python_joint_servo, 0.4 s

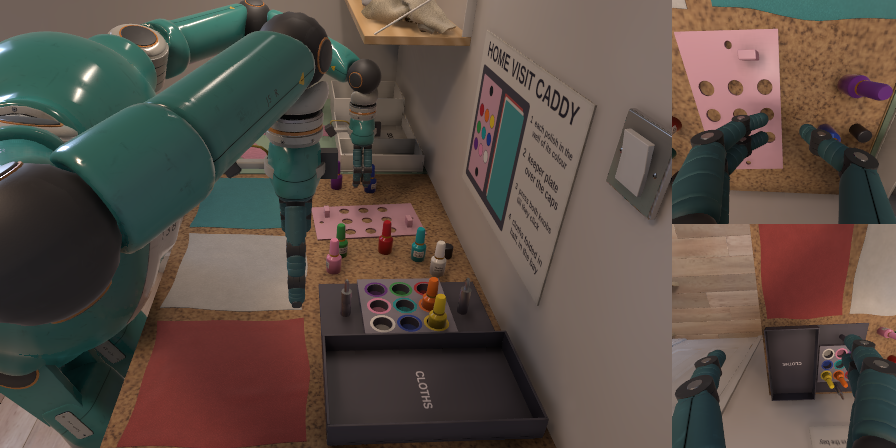R joints 99 91 -55 129 114 -98 -26, 353 -263 1051, 0 0 -100, 0 100 0, 126, tips 0 -75 146, 12 74 147, -12 74 147. L joints 90 79 -81 98 -86 74 129, 502 332 859, 1 0 -100, 1 100 0, 34, tips 0 26 146, 12 -25 147, -12 -25 146. Torso joints 442. Base. Camera 354 -786 1411, 7 85 -52, 100 -7 3
right.servo_j([1.732, 1.594, -0.963, 2.251, 1.982, -1.704, -0.446])
right.gripper.move(0.126)
right.move_thumb(0.000, -0.075, 0.146)
right.move_index(0.012, 0.074, 0.147)
right.move_middle(-0.012, 0.074, 0.147)
left.servo_j([1.573, 1.371, -1.417, 1.710, -1.509, 1.288, 2.253])
left.gripper.move(0.034)
left.move_thumb(0.000, 0.026, 0.146)
left.move_index(0.012, -0.025, 0.147)
left.move_middle(-0.012, -0.025, 0.146)
torso.move(0.442)
base.move(0.000, 0.000, 0.000)

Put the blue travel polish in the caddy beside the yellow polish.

right.servo_j([1.724, 1.589, -0.969, 2.249, 1.975, -1.700, -0.447])
left.servo_j([1.536, 1.443, -1.446, 1.603, -1.460, 1.250, 2.057])
torso.move(0.444)
